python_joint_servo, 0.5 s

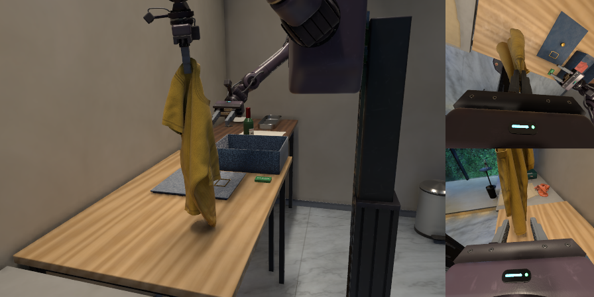R joints 76 76 -114 110 -9 42 -132, 407 -136 1094, 7 95 -32, 100 -7 0, 45. L joints 141 34 -117 114 -69 41 9, 418 102 1293, -1 -11 -99, 33 -94 10, 3. Torso joints 901. Base. Camera 17 1010 1333, 31 -91 -27, -95 -31 -4
right.servo_j([1.333, 1.319, -1.987, 1.925, -0.156, 0.729, -2.310])
right.gripper.move(0.045)
left.servo_j([2.460, 0.595, -2.043, 1.995, -1.202, 0.711, 0.157])
left.gripper.move(0.003)
torso.move(0.901)
base.move(0.000, 0.000, 0.000)

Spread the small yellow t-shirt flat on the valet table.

right.servo_j([1.354, 1.306, -1.976, 1.945, -0.189, 0.693, -2.298])
left.servo_j([2.493, 0.554, -2.085, 1.989, -1.159, 0.729, -0.153])
left.gripper.move(0.000)
